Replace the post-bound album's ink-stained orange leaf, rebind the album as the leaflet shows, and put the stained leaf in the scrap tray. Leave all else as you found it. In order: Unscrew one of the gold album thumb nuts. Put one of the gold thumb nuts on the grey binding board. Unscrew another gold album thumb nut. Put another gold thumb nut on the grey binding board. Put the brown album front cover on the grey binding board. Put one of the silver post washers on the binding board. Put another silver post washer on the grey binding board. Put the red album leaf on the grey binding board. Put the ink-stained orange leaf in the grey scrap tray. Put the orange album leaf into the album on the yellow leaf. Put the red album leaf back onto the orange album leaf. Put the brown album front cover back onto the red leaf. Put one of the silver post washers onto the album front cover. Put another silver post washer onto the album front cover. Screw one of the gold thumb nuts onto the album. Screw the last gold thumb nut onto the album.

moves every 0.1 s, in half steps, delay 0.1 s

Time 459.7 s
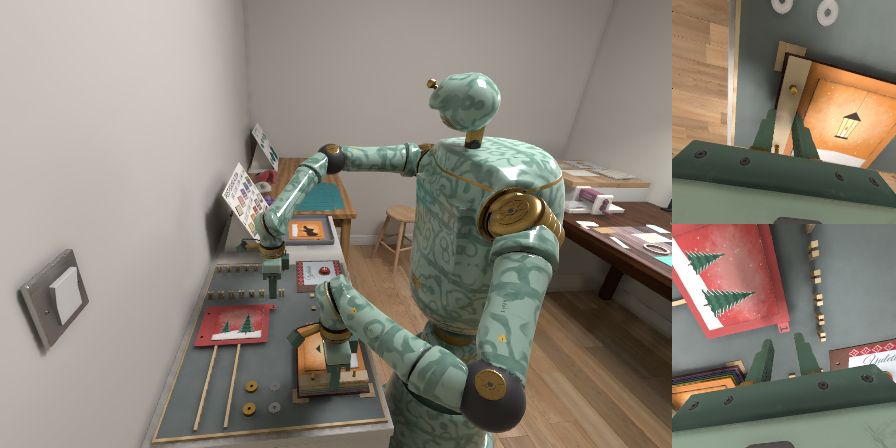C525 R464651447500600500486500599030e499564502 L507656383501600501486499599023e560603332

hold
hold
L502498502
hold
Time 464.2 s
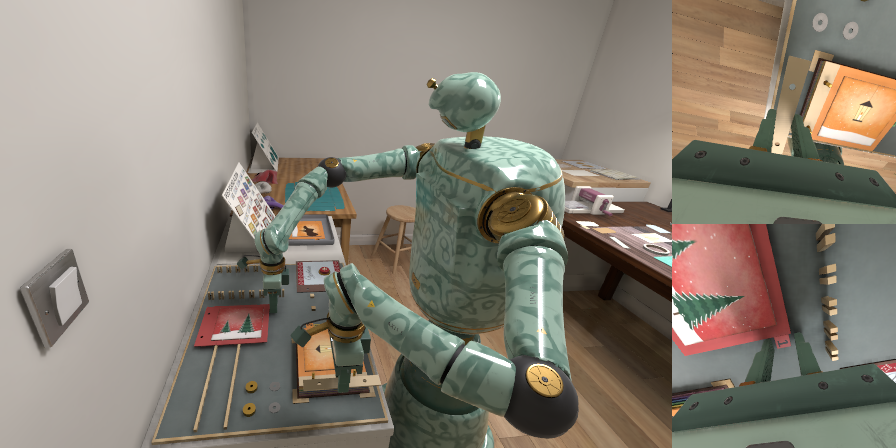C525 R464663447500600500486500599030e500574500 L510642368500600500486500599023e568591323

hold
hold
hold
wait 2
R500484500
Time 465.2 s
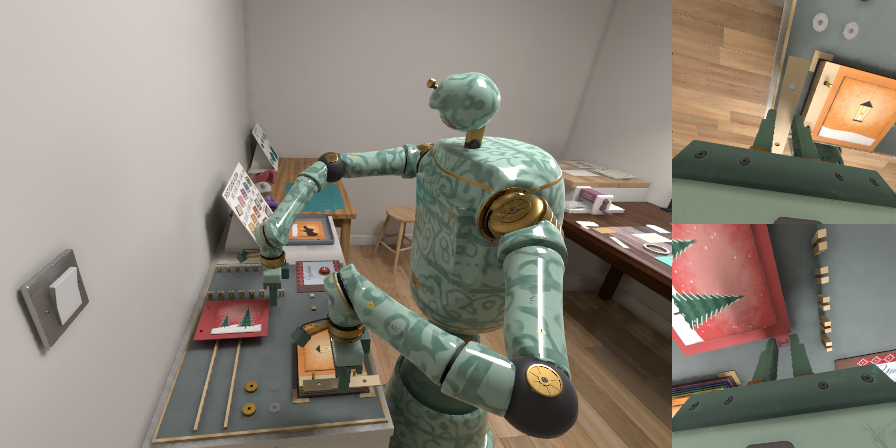C525 R464656447500600500485500599018e499569502 L510642368501600500486500599023e568591323

R530466468500442500500e501478490
R543486455500418500500
R552494446500402500500
R556500443502396500500
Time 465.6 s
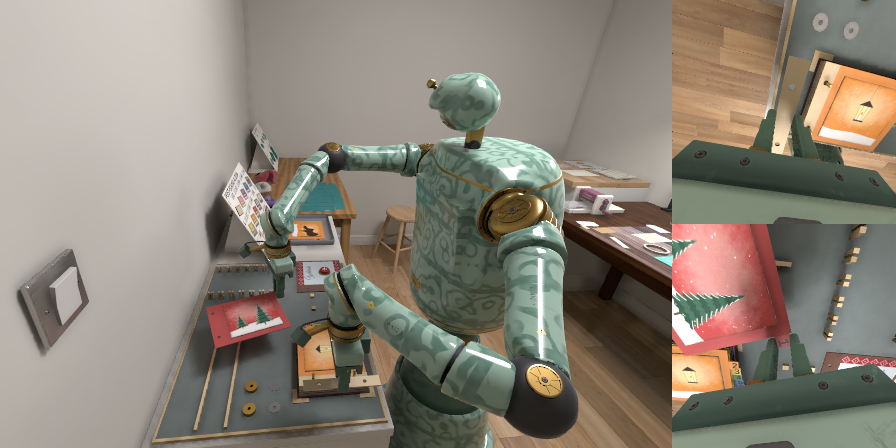C525 R470647441500600500446500584018e499563501 L510642368501600500486500599023e568591323

R554500443500394500500
R554500445500398500500
R549500452500408500500e508512469
R534504466498436500500
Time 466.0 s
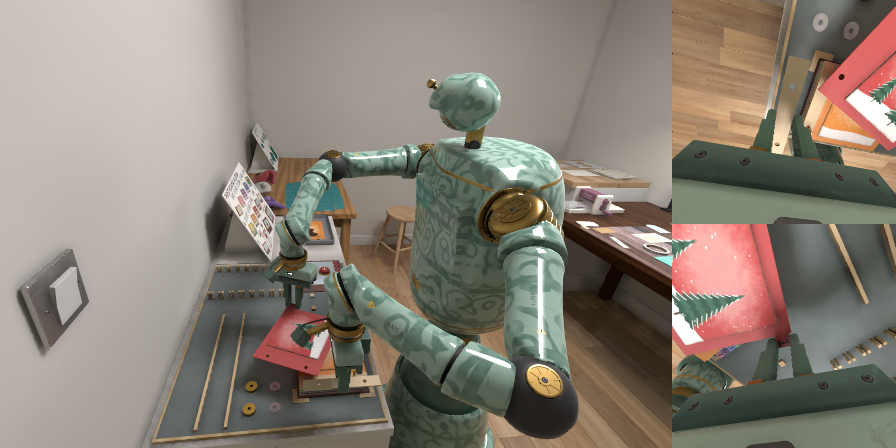C525 R482647428500600501402500520018e501568494 L510642368500600500486500599023e568591323

R518506480498466500500
R507504493498486500500
hold
R502498500
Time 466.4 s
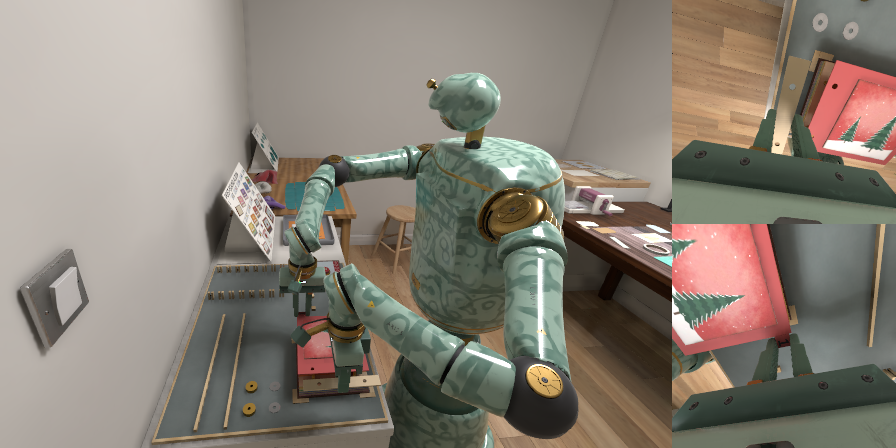C525 R486648423500600500401500487018e502570490 L510642368500600500486500599023e568591323

hold
hold
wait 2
R502504502
R502508502500498498500
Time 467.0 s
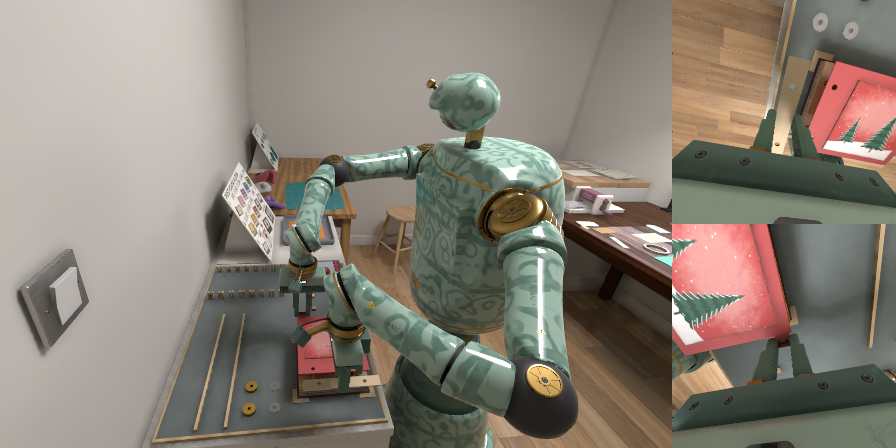C525 R487648423500600500401500487018e502570491 L510642368500600500486500599023e568591323

R500510502
R500512500
R502512500
R502512500
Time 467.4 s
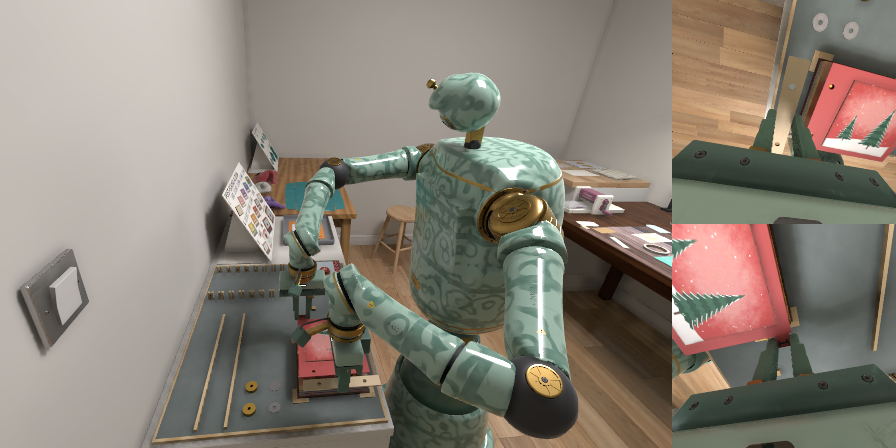C525 R487651423501600500401501486018e502572490 L510642368500600500486500599023e568591323

R500516500
R500520502
R500518502
R500514500
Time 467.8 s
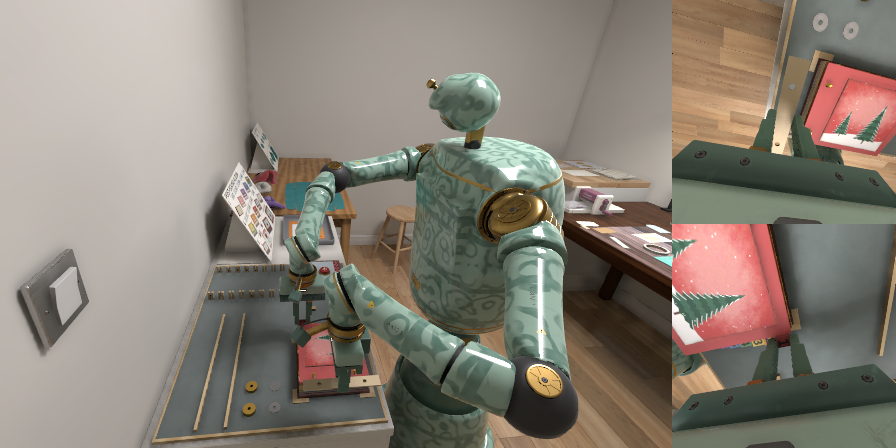C525 R487655423501600500401501486018e502575490 L510642368500600500486500599023e568591323

R502506500
hold
hold
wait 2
R500500500500500500515 L500502504
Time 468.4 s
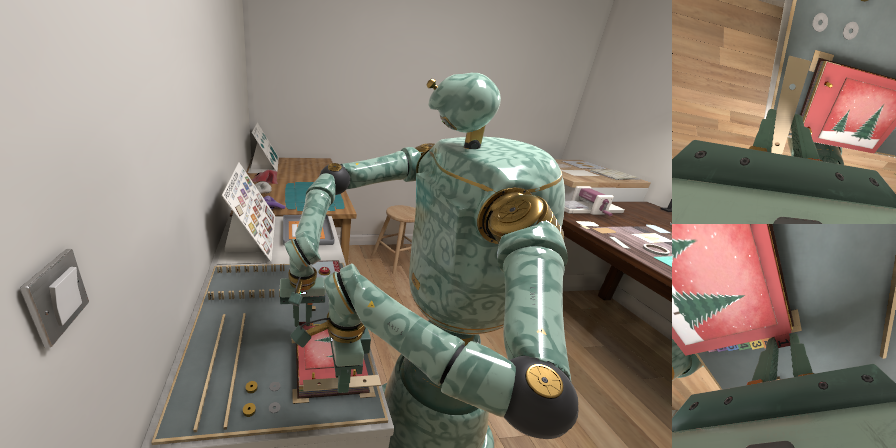C525 R487656423501600500401501486018e503576490 L510642368500600500486500599023e568591323

R500500500500500500512 L499506510
L495510523
L492516531
L492518537502500498500
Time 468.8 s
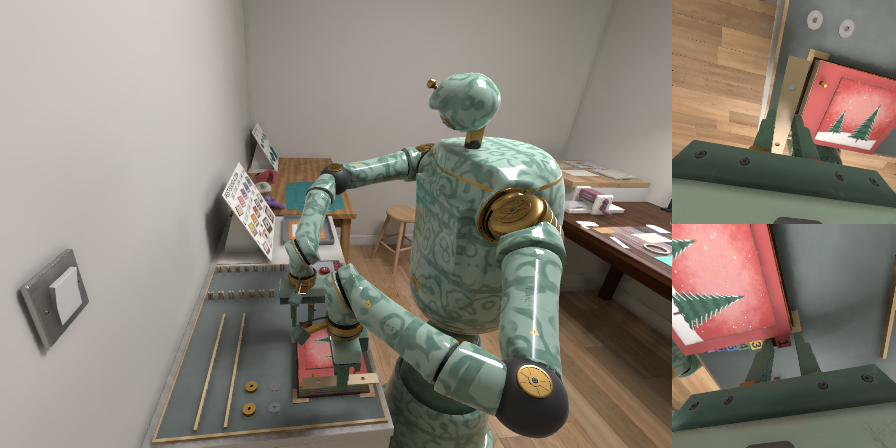C525 R487656423501600500401501486030e503576489 L509643371501600500486500599023e566593324

R502496502 L493518539
R502486502 L490518537
R500472502500500500524 L492518535500502500500
R501460512 L495512525
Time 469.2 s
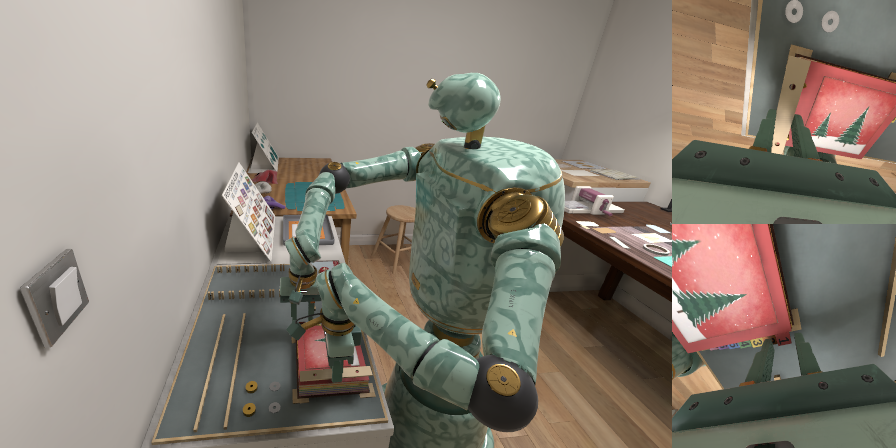C525 R487654423501600500401501486030e503575490 L507648380502600501486499599023e560597329

R506454530 L498506514
R511468559
R516488587 L500500504
R516500603e489478598
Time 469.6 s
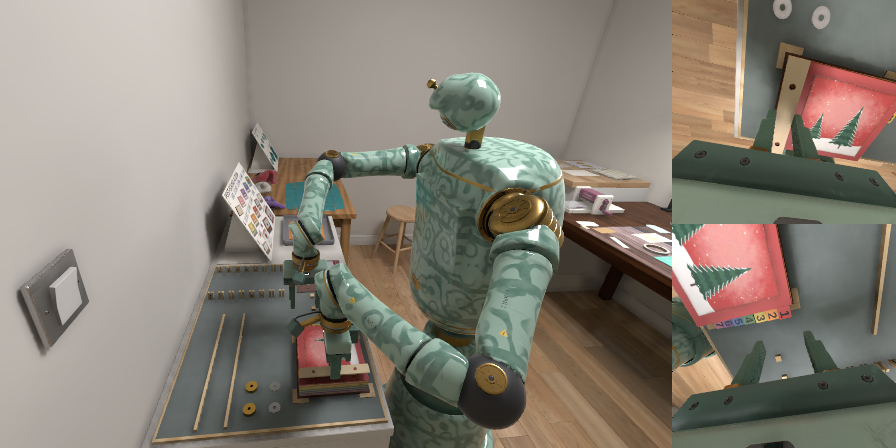C525 R488647433500600500401500486054e500569498 L507649382502600501487499599023e558599331

R517502609
R519500611
R519500609
R519500609
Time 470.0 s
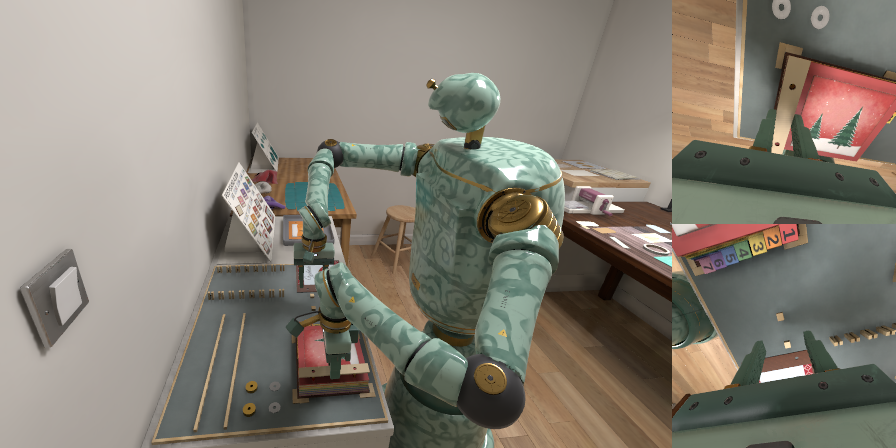C525 R492647456500600499401500486054e499565521 L507649383502600501487499599023e558599331

R519500611
R519502611
R519502609
R518502605502500500500
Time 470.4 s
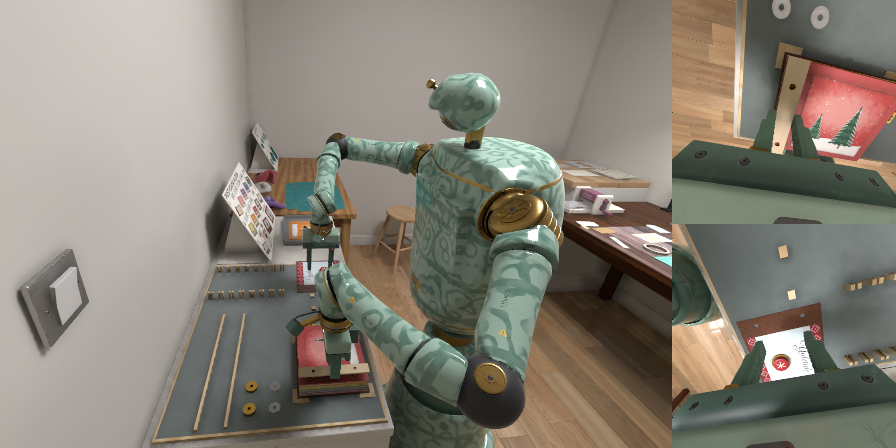C525 R496647480500600499401500486054e505564544 L507649383502600501487499599023e558599331

R515502595
R512500567
R508500537
R504500516
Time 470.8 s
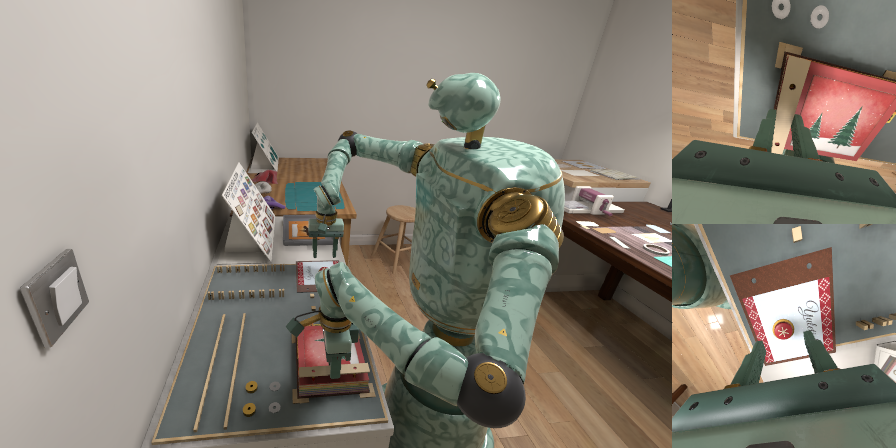C525 R498647497500600499401500486054e516564561 L507649383502600501487499599023e558599331

hold
R500500500
hold
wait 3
L500502498
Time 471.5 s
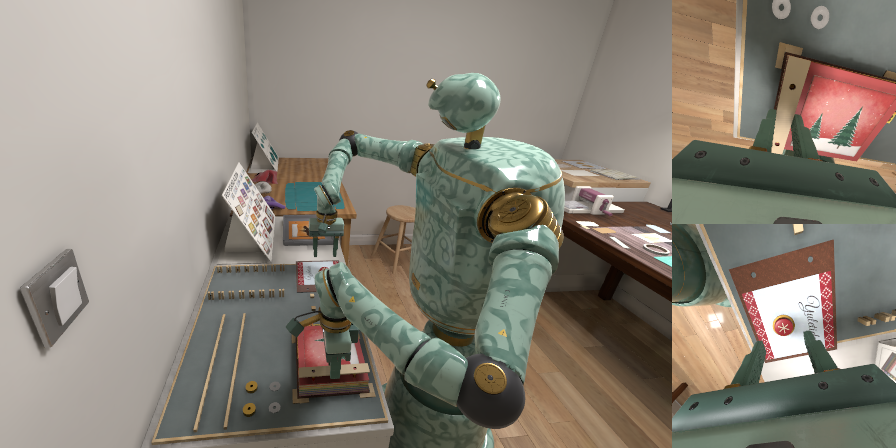C525 R498647498500600500401500486054e517564563 L507649383502600501487499599023e558599331

L500504498502500498500
L502506500
L502510502500500500500e505512505
L500510500
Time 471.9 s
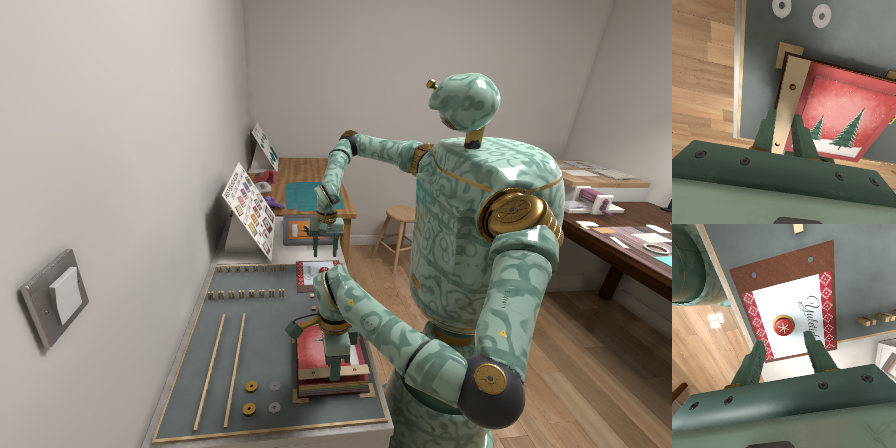C525 R498647498500600500401500486054e517564563 L507651382503600502487499599023e558599331

L502510500
L502510500
L500510500
L500508500
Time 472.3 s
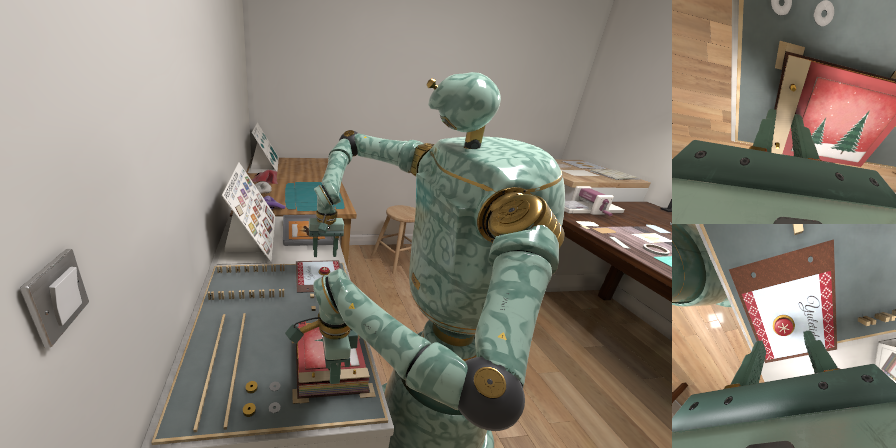C525 R498647498500600500401500486054e517564563 L507653382503600502487499599023e559601332

L500508500
L500510500
L500510500
L500500500
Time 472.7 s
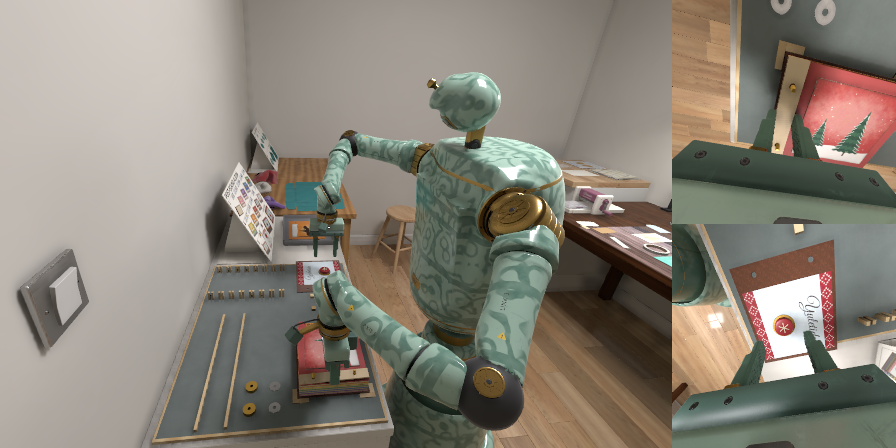C525 R499647498500600500401500486054e517564563 L507654383503600502487499599023e559602332

hold
hold
hold
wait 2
R500508500500500500496 L502498500500500500514
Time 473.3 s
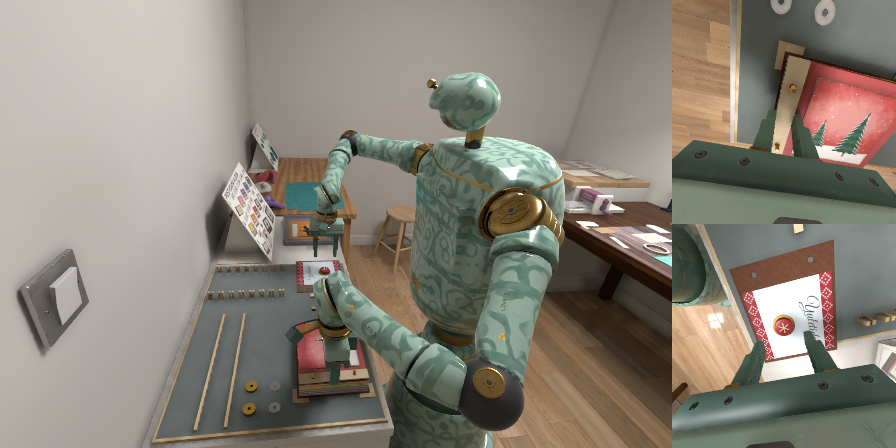C525 R499647498500600500401500486054e517564563 L507654383503600502487499599023e559602332

R502522502 L502498500500500500506
R502542502
R502558502
R502558502
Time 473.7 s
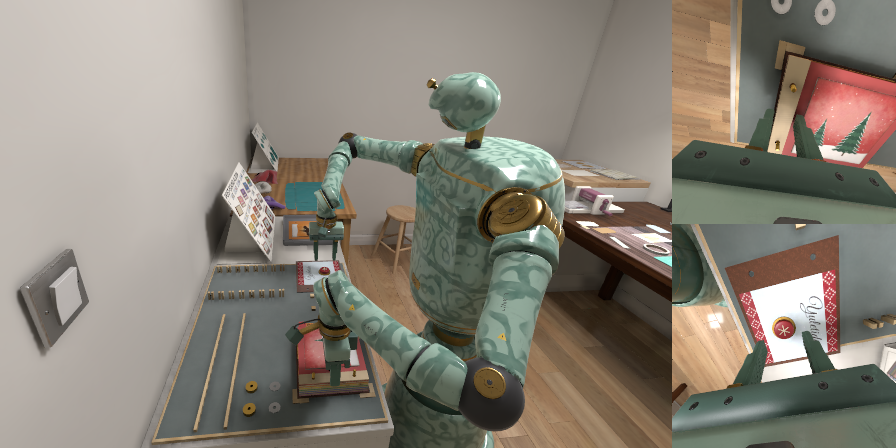C525 R499652498501600500401501486050e516567562 L507654382503600502487499599029e559602332

R502546502 L500498500
R502530502 L500488500
R500518500 L502478500
R500508500 L502466500
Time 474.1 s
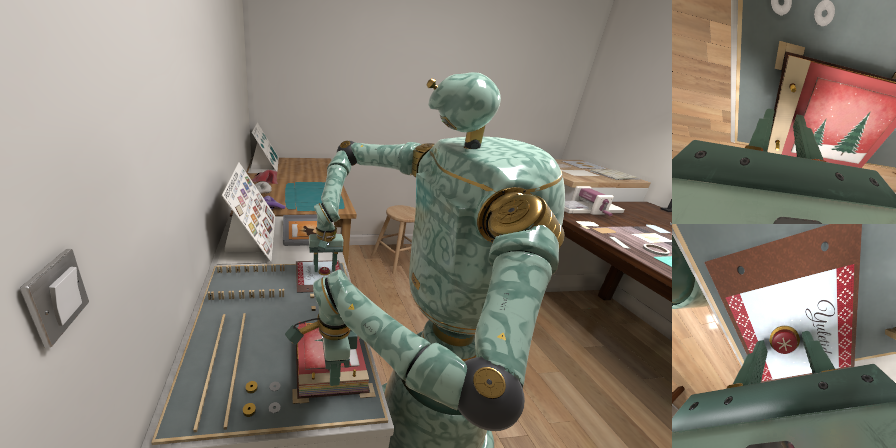C525 R499663499501600500401501486050e515573560 L507653382503600501487499599029e559601332

R500502500500500500460 L502456496
R502500500500500500460 L506464481
R502500500500500500460 L510478465498498502500
R502500500500500500490 L514484448
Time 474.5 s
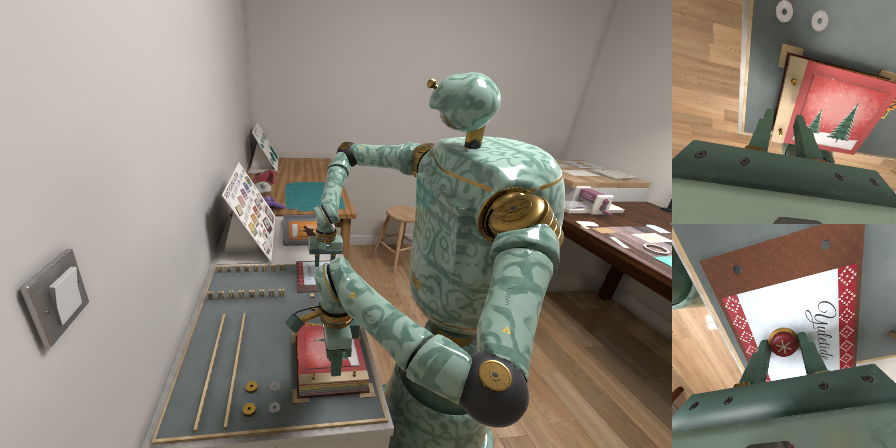C525 R499664498501600500401501486039e515573560 L507645381503600501487499599029e559596329

R502500500500500500490 L517484440498498502500
R502500500500500500490 L512488452498500502500
L507492473
hold
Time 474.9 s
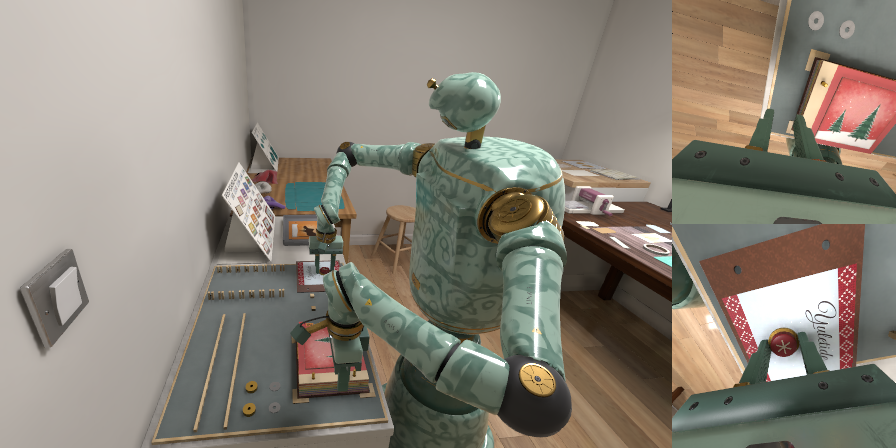C525 R499664498501600500401501486039e515574560 L510642369500600500486500599029e567591324

L502498498
hold
hold
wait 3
R500486500
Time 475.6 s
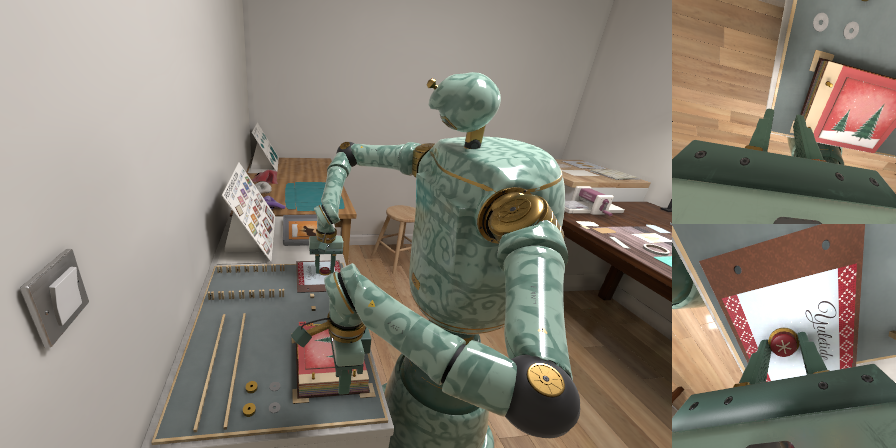C525 R499664498501600500401501486039e515574560 L510642368500600500486500599029e568591323

R500466500
R500438500
R501420492
R504434465
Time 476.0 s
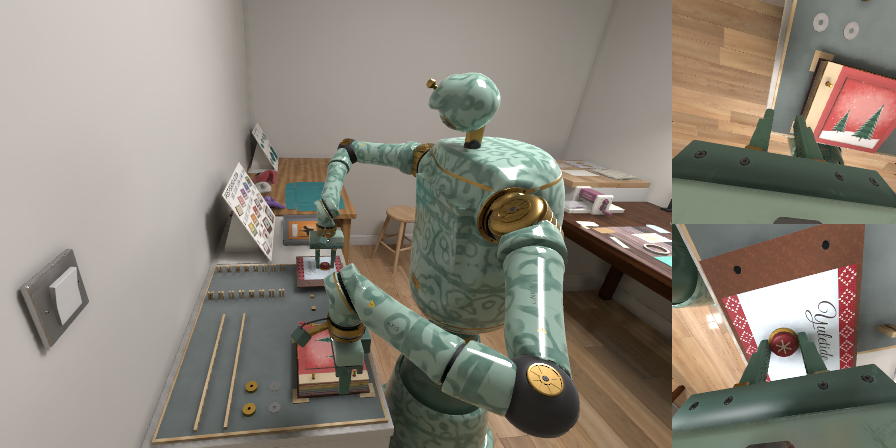C525 R499657499500600500401500486039e516570562 L510642368500600500486500599029e568591323

R508462435500500500500
R511484402
R512494380e439490390
R515496371
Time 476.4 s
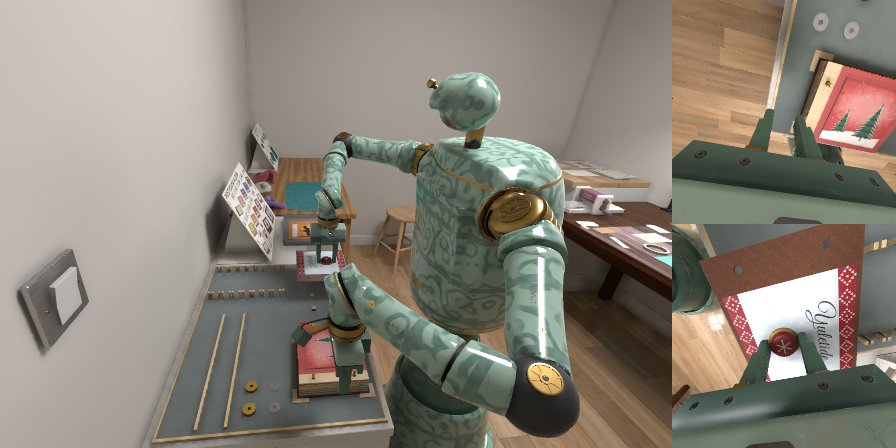C525 R500647485500600500401500486039e509564552 L510642368500600500486500599029e568591323

R515496371
R515496369
R515496369
R517496369
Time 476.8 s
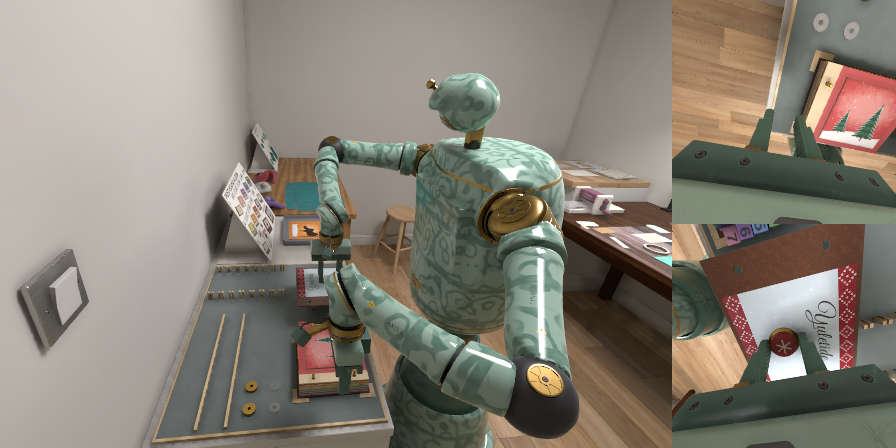C525 R503647457501600501401501486039e499564524 L510642368500600500486500599029e568591323

R515496369498502500500
R515496371
R515496371
R514496380
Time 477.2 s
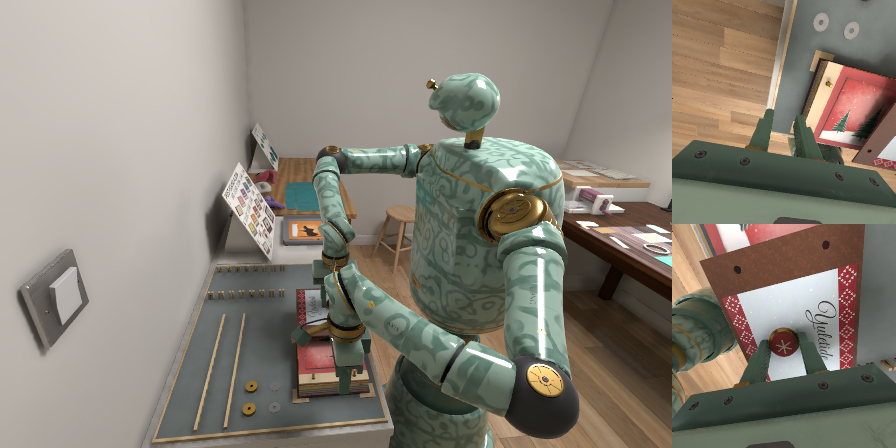C525 R507646428501600501401501487039e500566496 L510642368500600500486500599029e568591323

R512496394
R508500429
R502504466
R499504488
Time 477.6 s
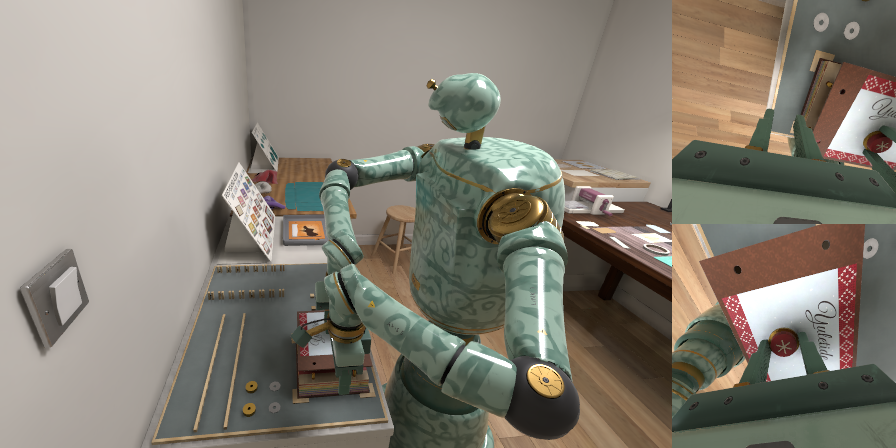C525 R510646406501600501401501487039e508570475 L510642368500600500486500599029e568591323

hold
hold
hold
hold
hold
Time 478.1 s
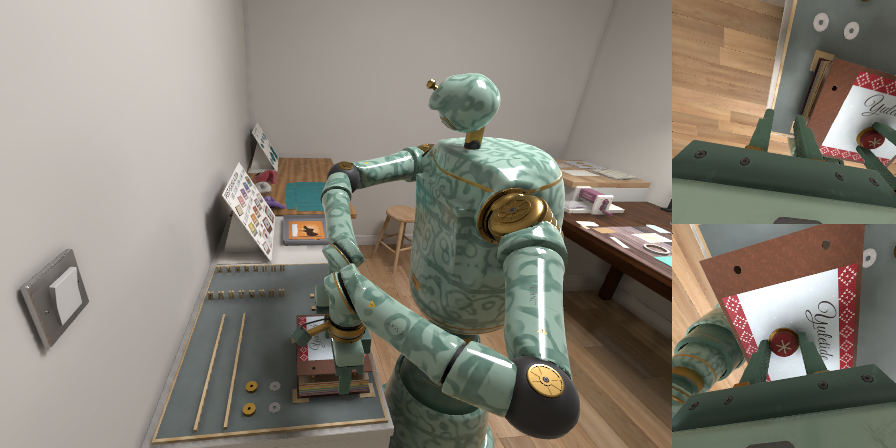C525 R510647405501600500401501487039e509571474 L510642368500600500486500599029e568591323

hold
R500504502
R498508502
R498512502
R500512502500498500500
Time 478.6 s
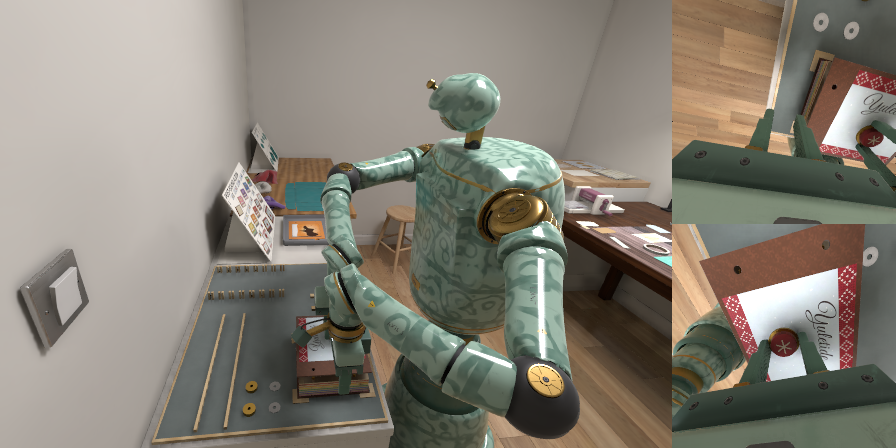C525 R510648405501600500401501487039e509571474 L510642368500600500486500599029e568591323

R500514502
R500516502
R502516500
R502514500
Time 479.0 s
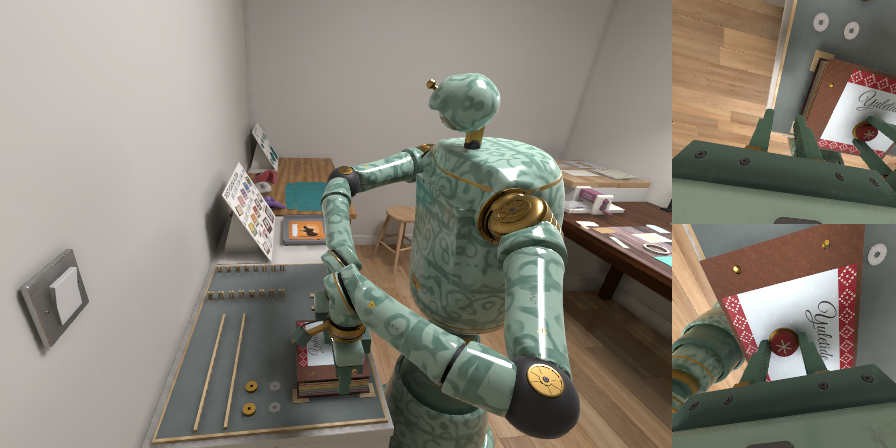C525 R509652405501600500401501486039e509574474 L510642368500600500486500599029e568591323

hold
hold
hold
R500500500
hold
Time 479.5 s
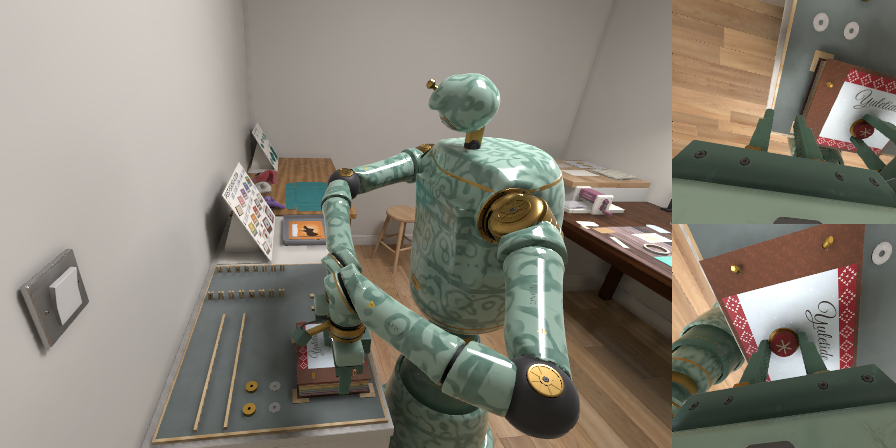C525 R510653405501600500401501486039e509575474 L510642368500600500486500599029e568591323

hold
hold
R502498500500500500515 L490502501500500500507
L474504503
L444510505
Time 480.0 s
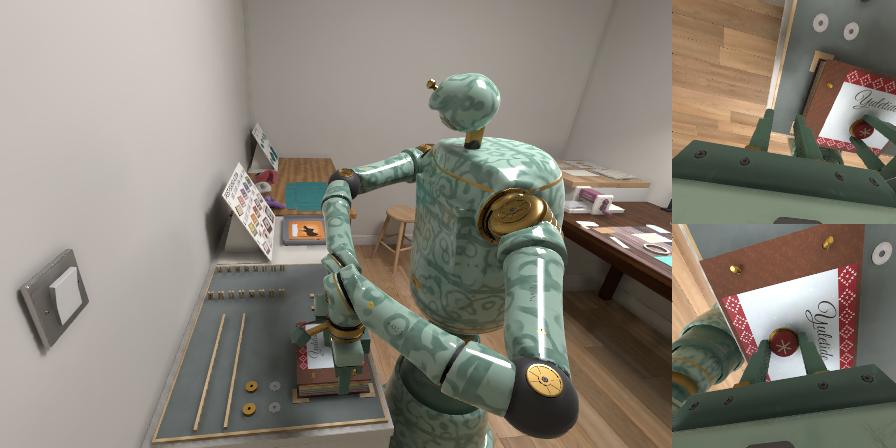C525 R510653405501600500401501486044e509575474 L509642368500600500486500599031e567591323

L416516506e443532543
R498500502 L398520506
R500498502 L394520507500498502500
R500486502 L408522507
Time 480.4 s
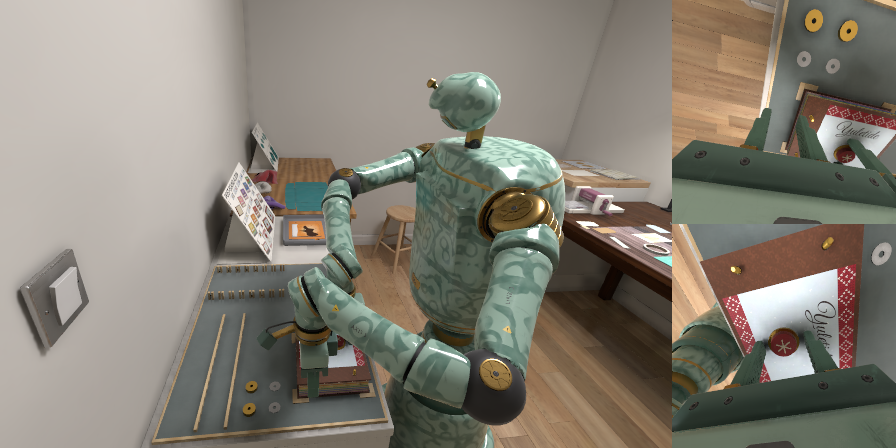C525 R510653405501600500401501486054e510575474 L493645369501600500486500599036e555597332

R500472500 L428524506
R502466504 L458528503
R502464514 L482528500
R501470542 L496518498
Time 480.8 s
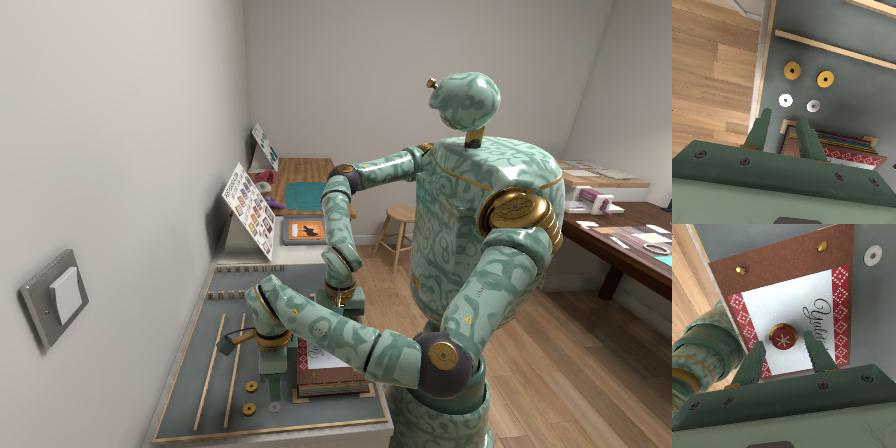C525 R510649405501600500401501486054e509572475 L477651370501600500486500599036e544600342

R500476570 L500506502
R499478591500500500500
R498476603
R499476607
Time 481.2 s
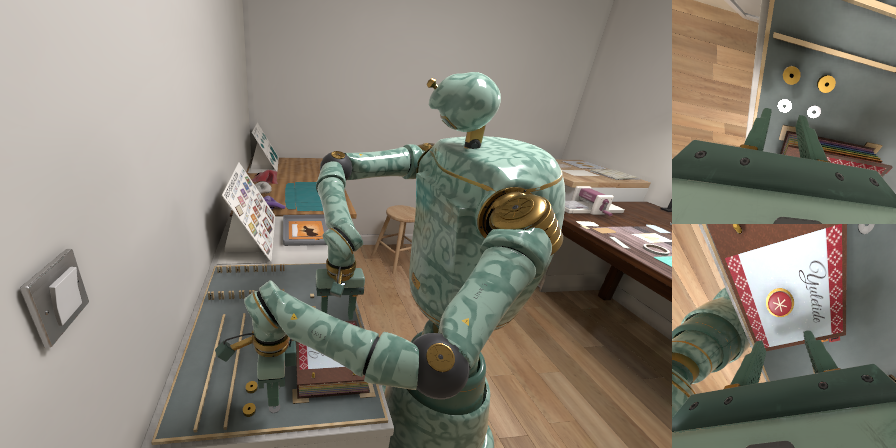C525 R509643419500600500401500486054e503565488 L476653370500600500486500599036e544601343

R498476605
R499476607
R499476607
R501476607
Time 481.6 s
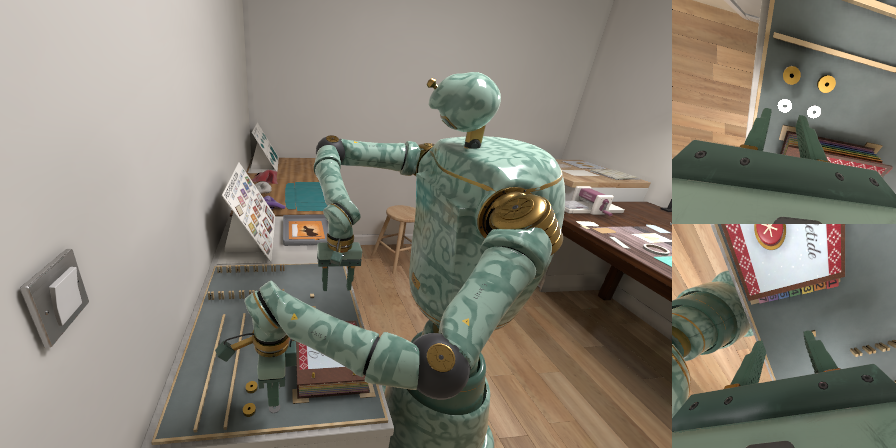C525 R508637442500600499401500487054e499559511 L476653370500600500485500599036e544601343

R501474607
R499474607
R499478607502498500500
R498478603
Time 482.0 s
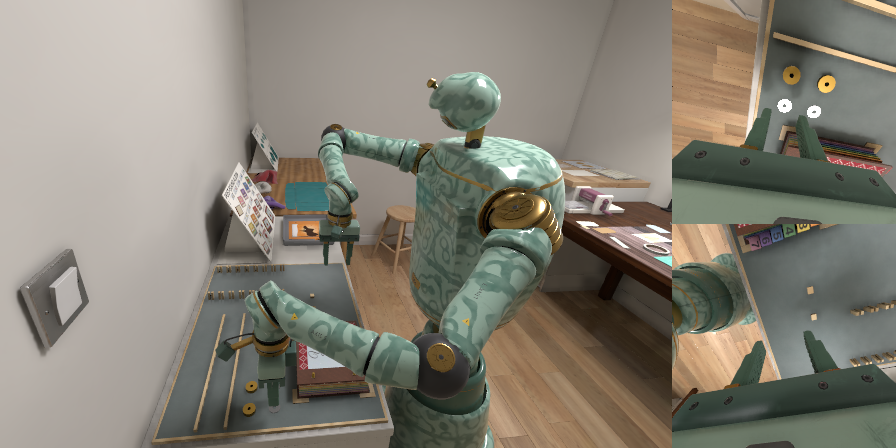C525 R508632465500600499401500486054e503554534 L476653370500600500485500599036e544601343

R499480591
R501486562
R500492534
R500496516
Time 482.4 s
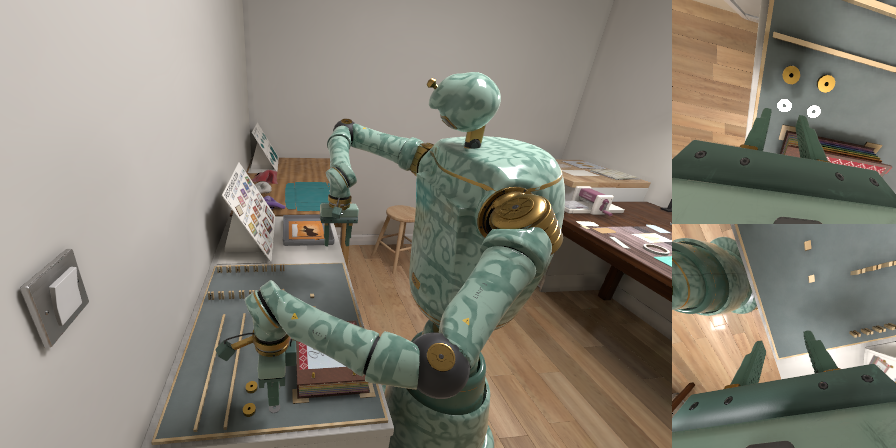C525 R508628484500600499401499486054e512553554 L476653370500600500485500599036e544601343

hold
hold
hold
hold
L500516500500500500493
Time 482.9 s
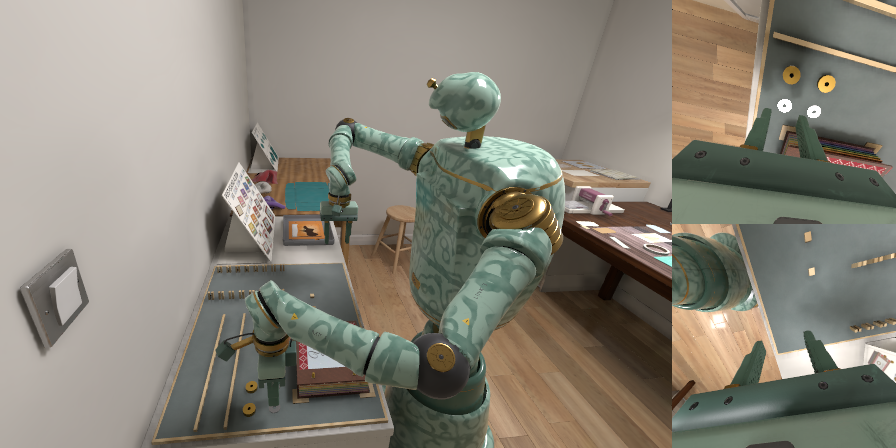C525 R508627486500600500401500486054e513553556 L476653370500600500485500599036e544601343

L500532500
L500542502
L500544502
L500532502
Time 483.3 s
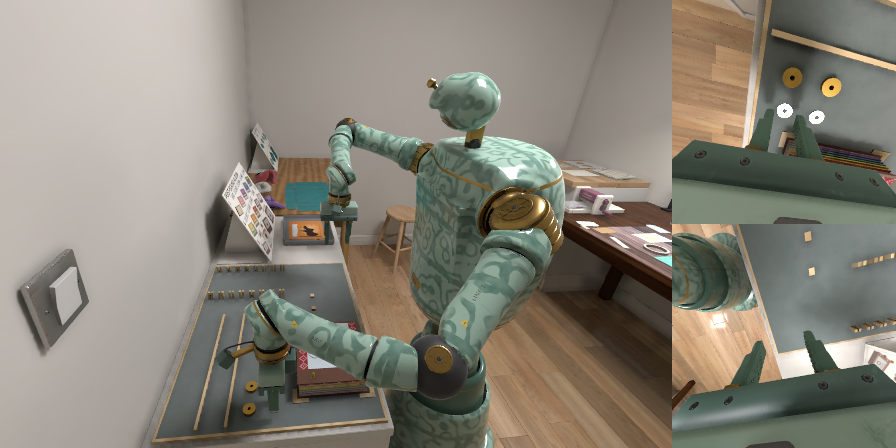C525 R507627486500600500401500486054e513552556 L476659370500600500485500599029e544604345

L500518500
hold
hold
L502500500498500500494
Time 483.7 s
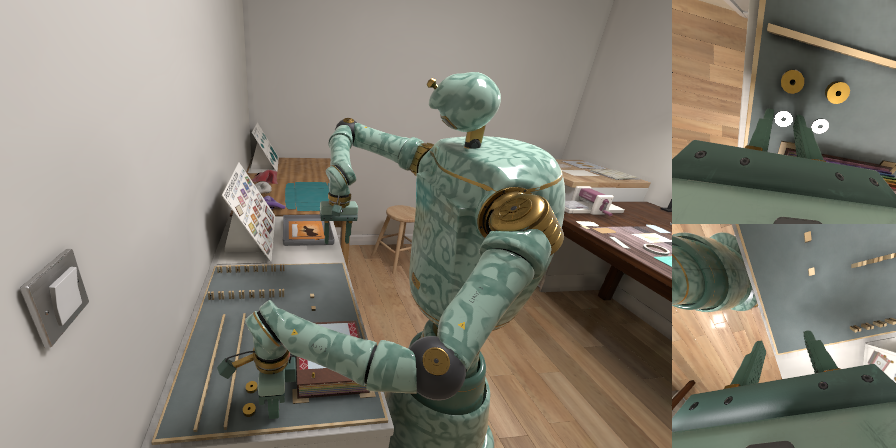C525 R508627486500600500401500486054e513552555 L476664371500600500485500599029e545606346

hold
hold
hold
L502502500500500500477
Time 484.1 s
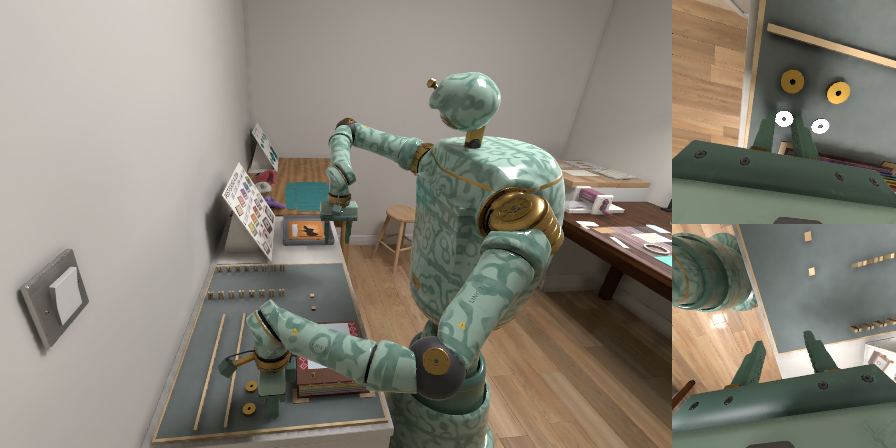C525 R507627486500600500401500486054e513553555 L476664371500600500485500599023e545606346

hold
hold
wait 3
L502490500
L502474500
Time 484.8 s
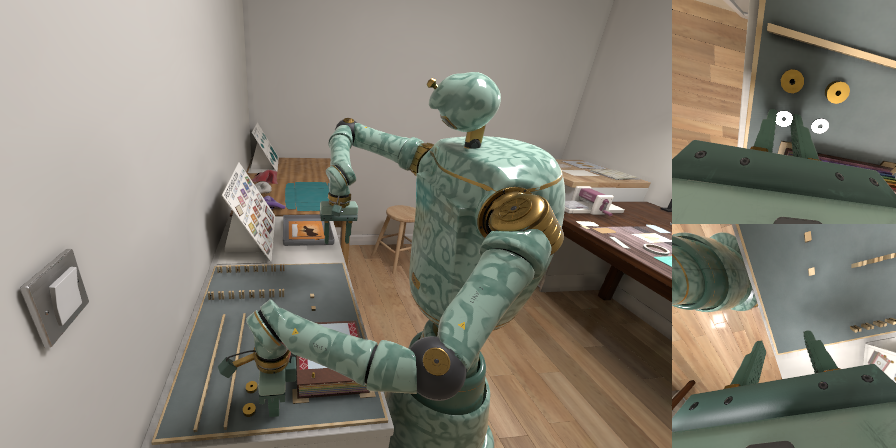C525 R507627486500600500401500486054e513553555 L476664371500600500485500599021e545606346

L500442500
L502422502
L517430508
L536452514
